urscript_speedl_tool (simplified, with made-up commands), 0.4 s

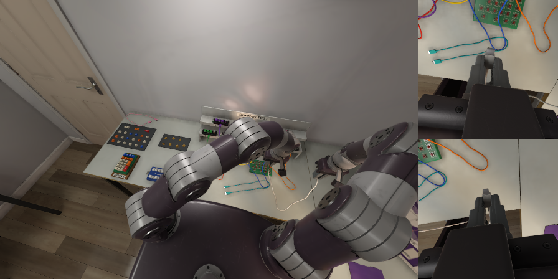R 501 673 288, 2 100 7, 97 0 -23, 11. L 291 678 356, 3 99 14, 98 0 -22, 13. Base. Camera 908, 0 81 59, 100 0 0

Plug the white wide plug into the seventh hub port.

right: speedl(in_tool([0.013, -0.001, 0.006, 0.00, -0.01, 0.00]), a=5)
right: rq_move(255)
left: speedl(in_tool([0.013, 0.000, 0.007, 0.00, -0.01, 0.00]), a=5)
left: rq_move(255)
set_base([0.213, 0.011, -0.002])
